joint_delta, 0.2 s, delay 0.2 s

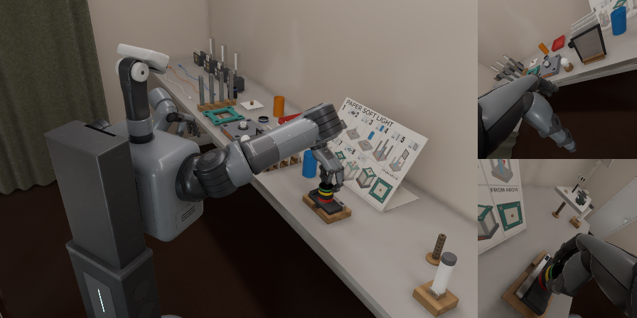R joints 104 64 -118 99 96 -93 159, 564 -348 105, 0 0 -100, -38 -93 0, 37, tips 17 17 123, 25 65 124, 6 75 125, -13 42 57. L joints 14 22 -11 143 14 -115 29, 457 206 170, 0 0 -100, -100 0 0, 96, tips 17 13 122, 29 -106 123, 6 -107 125, -18 -107 121. Torso joints 592. Base. Camera -591 -727 902, 72 47 -51, 55 -84 0

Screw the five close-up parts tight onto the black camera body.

R503515495534464515474505t500498500i500503501m500503500r500500501 L500500500501500500500500 B500500500
